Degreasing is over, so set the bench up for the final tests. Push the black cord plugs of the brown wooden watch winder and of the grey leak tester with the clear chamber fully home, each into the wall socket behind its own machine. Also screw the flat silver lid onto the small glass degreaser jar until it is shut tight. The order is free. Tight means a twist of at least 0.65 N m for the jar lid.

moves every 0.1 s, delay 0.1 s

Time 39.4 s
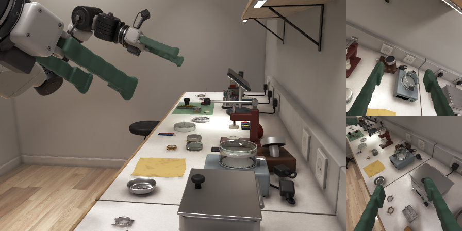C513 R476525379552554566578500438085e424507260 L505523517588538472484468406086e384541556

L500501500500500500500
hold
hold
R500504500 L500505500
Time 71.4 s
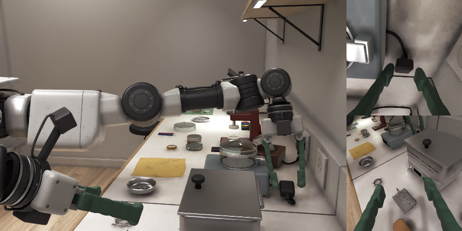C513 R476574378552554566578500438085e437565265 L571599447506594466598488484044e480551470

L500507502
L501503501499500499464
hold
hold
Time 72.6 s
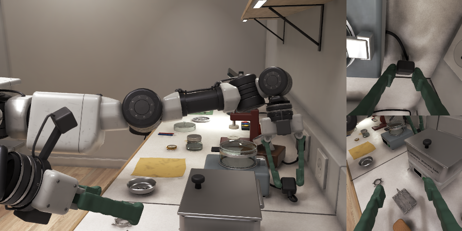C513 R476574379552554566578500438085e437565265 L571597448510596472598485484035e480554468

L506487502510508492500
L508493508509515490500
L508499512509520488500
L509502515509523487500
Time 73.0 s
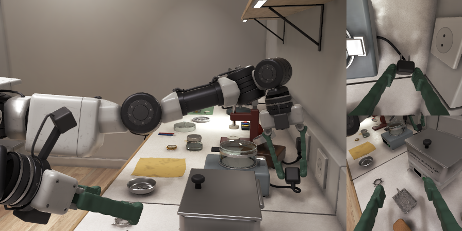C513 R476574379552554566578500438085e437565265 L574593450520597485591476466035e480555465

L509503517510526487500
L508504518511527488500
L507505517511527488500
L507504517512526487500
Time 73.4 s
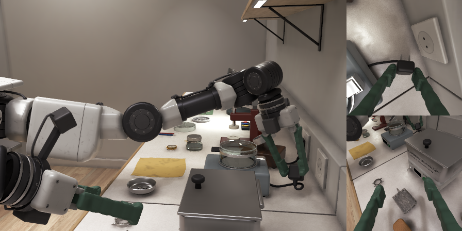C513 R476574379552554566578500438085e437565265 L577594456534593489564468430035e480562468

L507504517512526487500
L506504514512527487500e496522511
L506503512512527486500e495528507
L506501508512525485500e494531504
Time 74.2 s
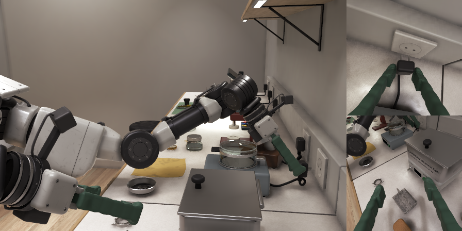C513 R476574379552554566578500438085e437565265 L582596464560578483487488402035e476582474

L504499498503507494500e497508503
hold
hold
L502498500
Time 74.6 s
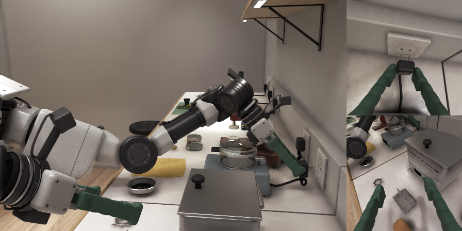C513 R476574379552554566578500438085e437565265 L583596464563575480477493403035e474585474

hold
hold
L504498499
L506497499
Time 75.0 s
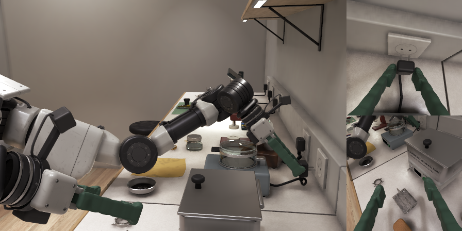C513 R476574379552554566578500438085e437565265 L583595464563575480477493403035e474585474

L508496499499500498500
L508496499
hold
L504497500499499498500
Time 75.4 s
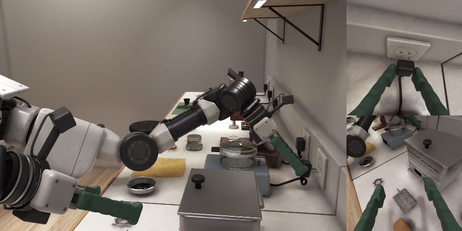C513 R476574379552554566578500438085e437565265 L585595464563575479476493403035e475584475

hold
hold
R503500507500500500460e503492503
R506500517500500500460e507483507
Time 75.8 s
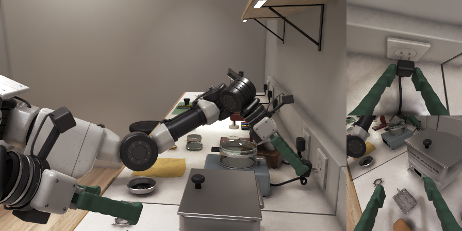C513 R476574379552554566578500438085e437565265 L585595464563574479476493403035e475584475

R510500530500500500460e512473516
R513500541e517468526
R516500549500500500460e522475538
R518500553500500500460
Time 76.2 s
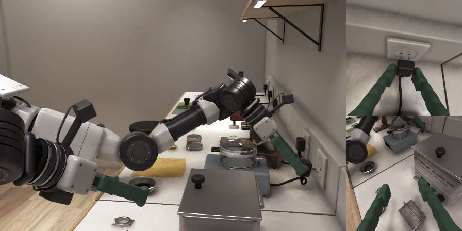C513 R480574394552555566578500438053e442554272 L585595464563574479476493403035e475584476

R519500554500500500460
R519501554501500500460
R520505552501500499464
R521509549502500498500
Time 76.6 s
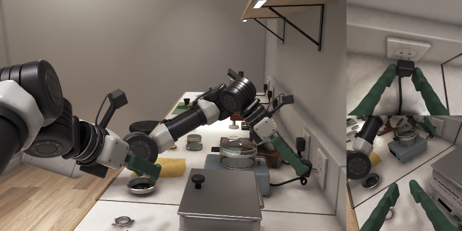C513 R488574418552555566578500438016e452550294 L585595464563574479476493403035e475584476

R522514546503500498500
R523517544504500497500
R524518542504500497500
R524518542504500497500e502518529
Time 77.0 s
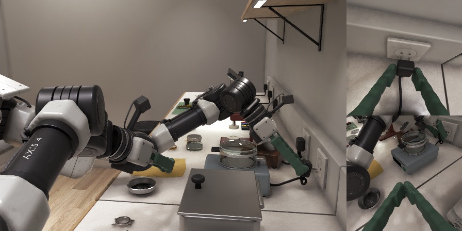C513 R498580438553551568579500438000e455557311 L585595464563574479476493403035e475584476

R524518542504500497500
R523518540504501497500
R521517534504501497500
R518516528
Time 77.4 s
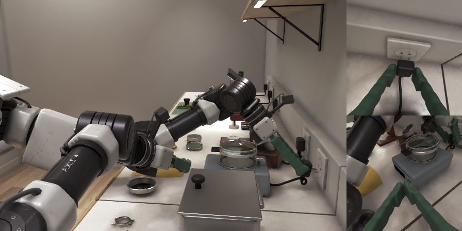C513 R508588456555546569578500438000e455563325 L585595464563574479476493403035e475584475

R515513522
R512510516501500499500
R508507510
R505505506
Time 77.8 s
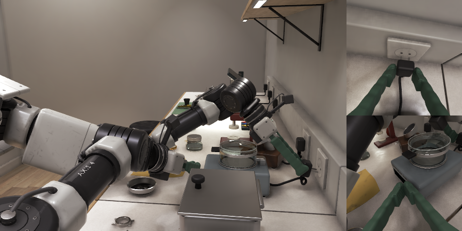C513 R514594465556544570578500438000e454566335 L585595464563574479476493403035e475584475

hold
hold
R501500500
hold
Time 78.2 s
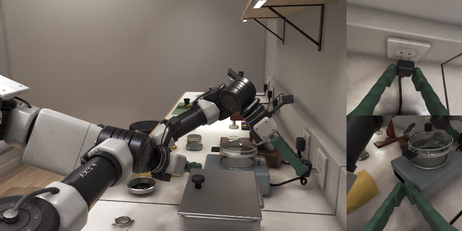C513 R515594466556544570578500438000e454567337 L585595464563574479476493403035e475584475

R501500500
R504499499
R508498499500500500512
R509498499
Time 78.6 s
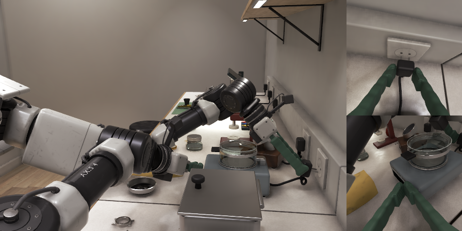C513 R516594465556544570578500438000e454567337 L585595464563574479476493403035e475584475

R509499498500500500527
R510500497
R514502496500501500533
R517503496 L502501500
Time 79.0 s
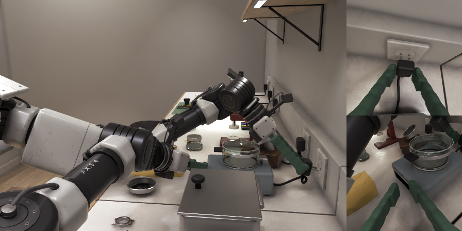C513 R516593466555544571579500439027e454566337 L585594464565573479476493403035e475584476

R518504496500501500524 L502501501
R517505497 L502501501
R517505497500501500523 L501500501
L501500501
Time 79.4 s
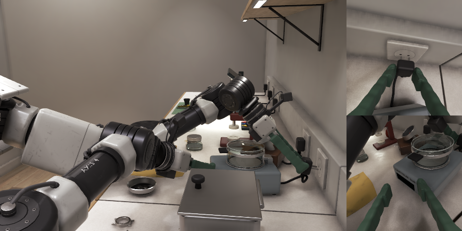C513 R518592465556544571578500438057e454565338 L585593464565573479477493403035e475584476

hold
L502502501
hold
hold
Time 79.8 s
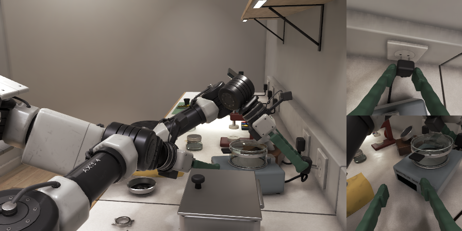C513 R519592465557544570578499437069e454565338 L585592464565573479477493403035e475584475

hold
hold
L503503501
L505503501
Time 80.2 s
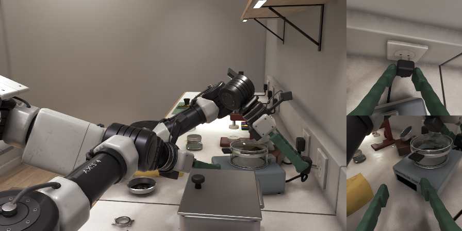C513 R520593465557543570578499437069e454565337 L585592464565573479477493403035e475584475

L505503501
L505502500
L505502500
L504502500
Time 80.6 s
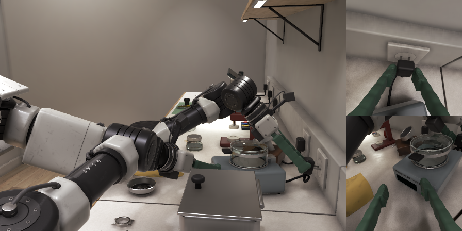C513 R520593465557543570578499437069e454565337 L586593464565573479477493403035e475583476

L504503500
L505503500
hold
hold
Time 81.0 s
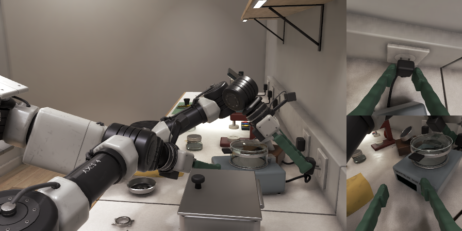C513 R519593465557543570578499437069e454565337 L587593464565573479476493403035e475582477

R510505500501499501506 L505504500500498501500
R511505500501499500500 L505504499
R512505501501500500500 L506506499500498501500
R513505501501500500500 L507507499
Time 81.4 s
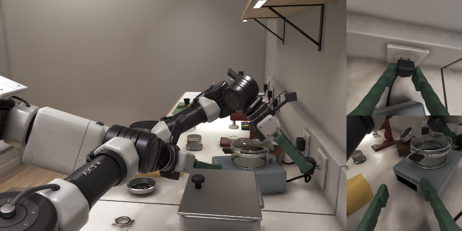C513 R520592465557542571578499438072e454566337 L587593463565574481478494403035e475582477

R514506500501500500500 L508508499499499502500
R514506501501499500500 L509510499
L511511499
L512512499
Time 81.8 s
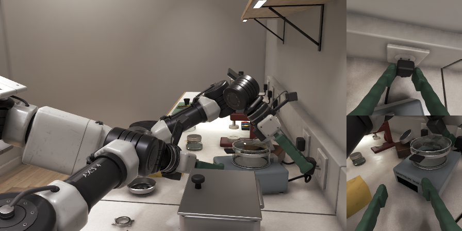C513 R521592465558540571578499437075e454566338 L587593463564574481478494403035e475582477

L512511499499499502500
L512510499
hold
R510507501
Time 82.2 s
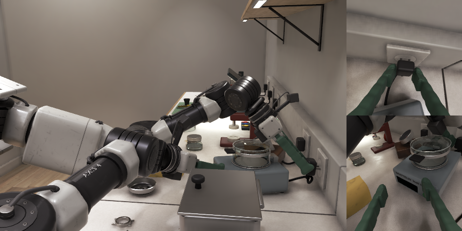C513 R522592465558540571578499437075e454566338 L588594463564575482478495403035e475581477

hold
hold
hold
L510509499
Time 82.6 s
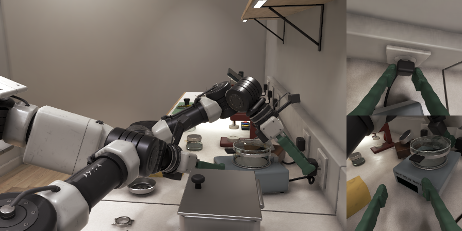C513 R522592465558540571578499437075e454566338 L589594463564575482478495403034e475581478

L512510499
L514510499
L515510498
L517511498
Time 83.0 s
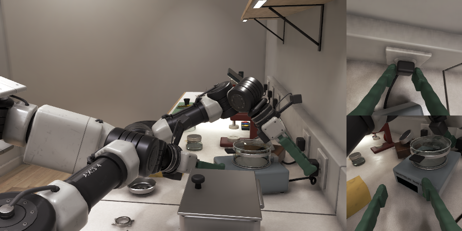C513 R522592465558540571578499437075e454566338 L590594463563575482478495403035e476580478

L519511498
L518512498
L517512498
hold
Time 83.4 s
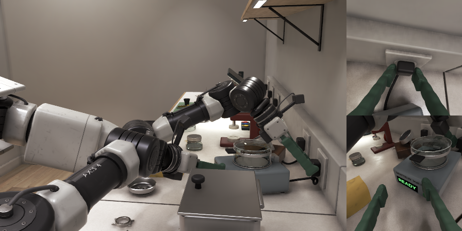C513 R522592465557540571578499438075e454566338 L591594463563575482478495402034e476578478

hold
L513509498
L508507499
L504504500
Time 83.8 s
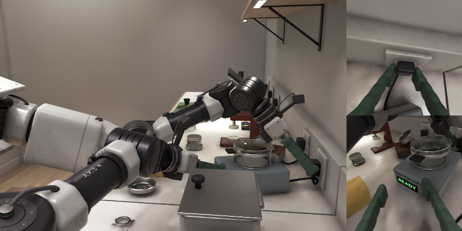C513 R522592465557540571578499438075e454566338 L591594463563575482479495402034e476578478

L501502500
L500502501
hold
hold
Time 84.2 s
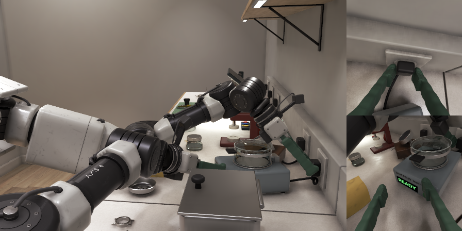C513 R522592465558540571578499437074e454566337 L591595463563575482479494402034e476579478

R503506500 L500502501499500500519
R498505499
R490502496 L498499501
R481496492 L496494502
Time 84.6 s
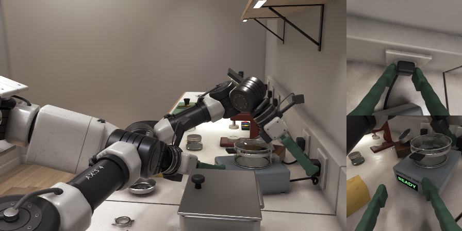C513 R521593465557541571578499437075e454566337 L591595463563575482479494402038e476579478

R475490483499500502500 L493486502
R473485474497500503500 L490481502e502495492
R473481468496500503500 L489477503
R474480464496500503500 L490475503
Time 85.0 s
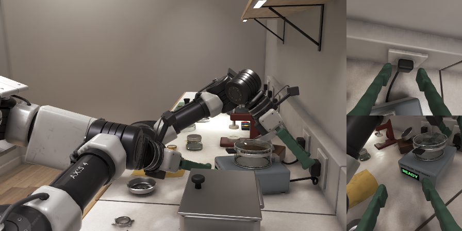C513 R511588456556544570578500437075e455565328 L587588464564575481479493402054e476578476

R475480465496499504500 L491472504e504483490
R476482467496499504500 L491471505e504483486
R482486475497500503500 L493477503e503487487
R488492484 L496486502e502492491
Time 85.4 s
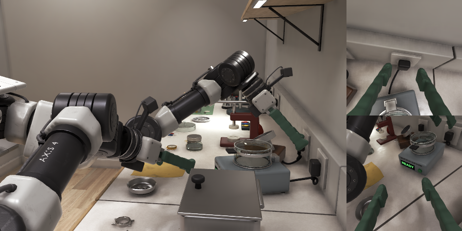C513 R500580441554550568578500438075e455559316 L583576466564575481479493403054e478572472

R495496493498500501500 L499494501e501496496
R499499498 L500498501e500499499
hold
hold
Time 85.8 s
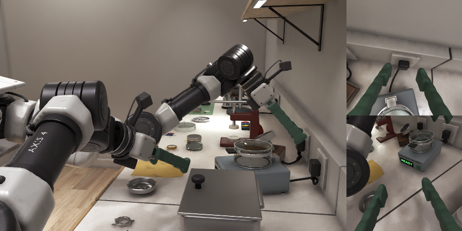C513 R498578438553551567578500438075e455556314 L582573466563575481479493402054e478570469

L500501505500496502540
L499501512500491503540
L498502522499484505540
L496504529499478507540
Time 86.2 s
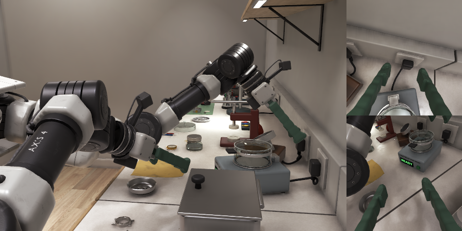C513 R498578438553552567578500438075e455555314 L582573470562577487489493401063e478570470

L494505534499473509540
L492506537499470509540
L490508537499469508500
L487512536499469508500
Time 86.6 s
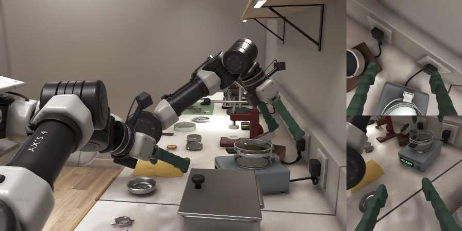C513 R498578438553552567578500438075e455555314 L579576485552585510532492405120e478569475

L485518534499469508500
L484523531499470508500
L482526526499472507500
L482526521499476506500
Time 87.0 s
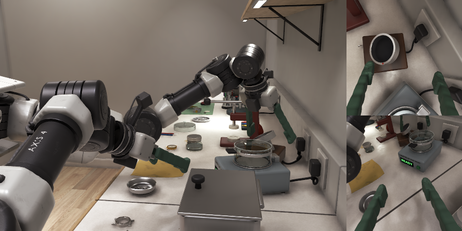C513 R498578438553552567578500438075e455555314 L572584500532591528572496430124e477567482

L486521514499482505500
L490513508499489504500
L495506504500495502500
hold
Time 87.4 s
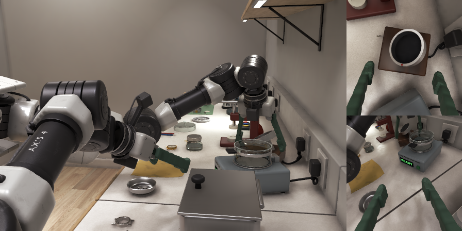C513 R498578438553552567578500438075e455555314 L566592505519593532586500449124e477569484

L500500500
hold
hold
L500502501
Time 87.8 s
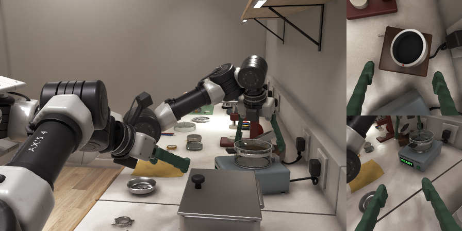C513 R498578438553552567578500438075e455555314 L566592505518593533586501450124e477569484

L500504502
L500505503500501500500
L500505502
L500505502
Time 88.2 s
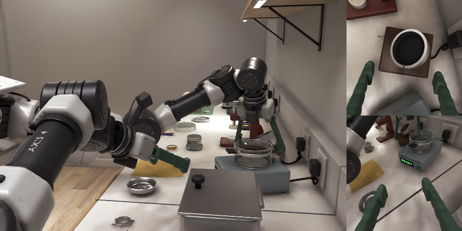C513 R498578438553552567578500438075e455555314 L566594506519593533586501449124e476570484

L501505502
L501505502
L501506502
L501506502
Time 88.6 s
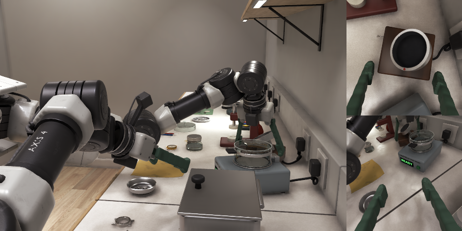C513 R498578438553552567578500438075e455555314 L567596507519593533586501449124e476571485

L501505502
L501505501
L501505501
L501505502
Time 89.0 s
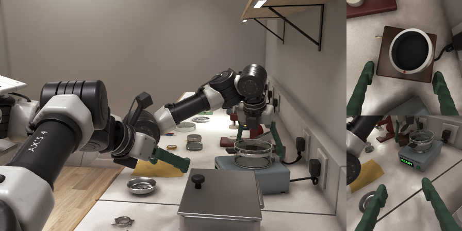C513 R498578438553552567578500438075e455555314 L567599508519593533586501449124e476572486

L501505502
L501506502
L501506502
L501506503
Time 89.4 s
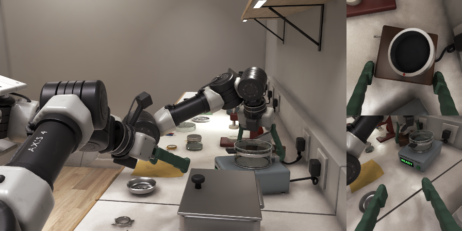C513 R498578438553552567578500438075e455555314 L568601508519593532586500449124e476573486

hold
L501501501500500500500
L500501501
hold
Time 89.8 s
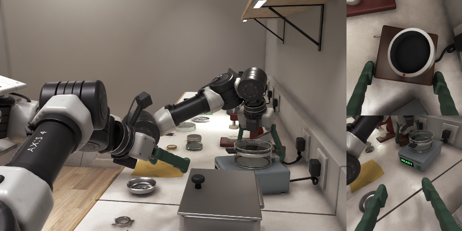C513 R498578438553552567578500438075e455555314 L568601508519593532586500449124e475573486

hold
hold
hold
L500501501500500500486
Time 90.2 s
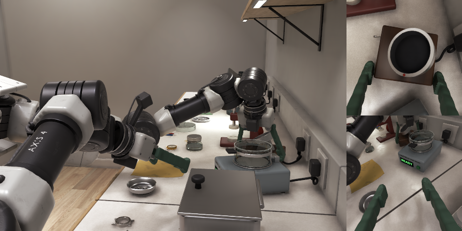C513 R498578438553552567578500438075e455555314 L568601508519593532586500449124e475573486

hold
hold
hold
hold
